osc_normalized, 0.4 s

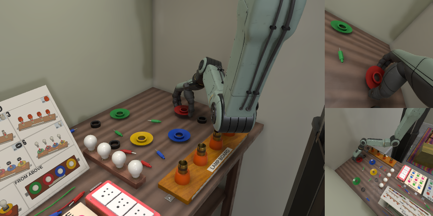R 344 -508 882, 2 -1 -100, 75 -66 2, 80, tips 20 5 149, 30 105 150, 8 105 150, -13 49 70. Base. Camera 104 496 1447, 28 -83 -48, -95 -33 1

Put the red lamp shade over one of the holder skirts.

[-0.214, 0.476, 0.191, 0.000, 0.000, 0.000, -0.14, 0.000, 0.000, 0.000, 0.000, 0.000, 0.000, 0.000, 0.000, 0.000, -0.003, 0.011, -0.017, 0.000, 0.000, 0.000]
